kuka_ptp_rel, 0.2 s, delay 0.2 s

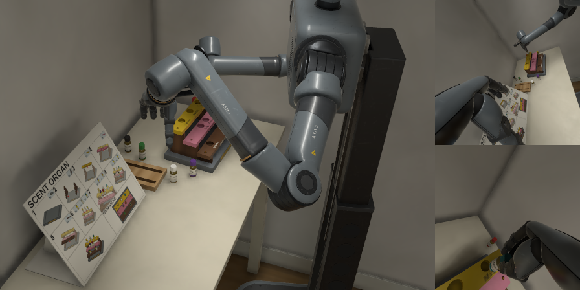R joints -14 26 -8 111 -14 -93 90, 404 -437 217, 0 -1 -100, 16 -99 1, 13, tips 16 30 124, 24 58 125, 6 59 125, -13 42 57. L joints 7 59 22 127 101 -99 -28, 432 303 521, 1 0 -100, -36 93 -1, 96, tips 17 13 122, 29 -106 123, 6 -107 125, -18 -107 121. Torso joints 924. Base. Camera 256 1427 1308, 3 -80 -59, -100 -7 4

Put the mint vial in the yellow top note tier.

R: PTP_REL {A1 0.38, A2 0.06, A3 -0.24, A4 -0.48, A5 0.12, A6 0.33, A7 -0.28}
R: GRIP(0.5)
L: PTP_REL {A1 0.19, A2 0.04, A3 -0.27, A4 -0.32, A5 -0.08, A6 0.04, A7 -0.15}
